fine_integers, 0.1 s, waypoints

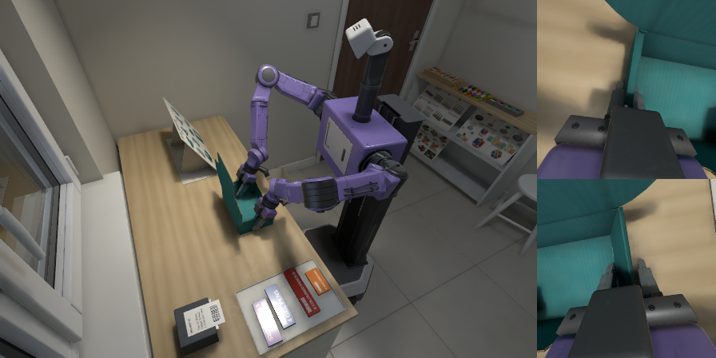R 507 -155 771, 48 4 -87, 13 -99 3, 40. L 479 67 767, 49 8 -87, 13 -99 -2, 13. Base. Camera 653 797 1746, -22 -70 -69, -96 28 2
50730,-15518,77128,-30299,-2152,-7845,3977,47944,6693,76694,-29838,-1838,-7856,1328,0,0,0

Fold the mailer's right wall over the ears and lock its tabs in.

50789,-15833,77223,-30341,-2062,-7873,0,47886,7029,76479,-29694,-1735,-7735,0,0,0,-4
